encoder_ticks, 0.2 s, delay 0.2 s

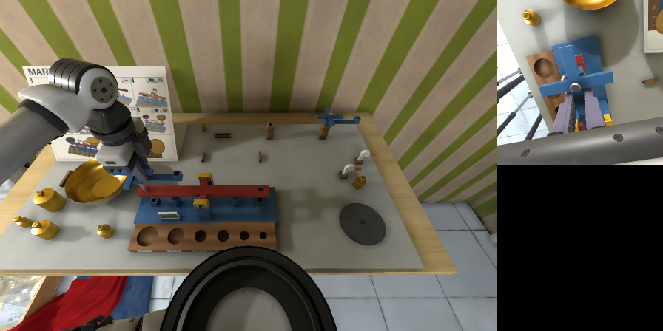R joints -103 101 75 123 72 96 -113, 535 244 188, 0 0 -100, 100 0 0, 14. Torso joints 652. Base. Head 0 52. Camera 245 0 586, 61 0 -79, 0 -100 0
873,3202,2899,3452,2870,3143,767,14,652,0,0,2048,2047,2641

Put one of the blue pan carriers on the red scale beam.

870,3183,2936,3470,2906,3119,762,0,652,0,0,2048,2046,2640
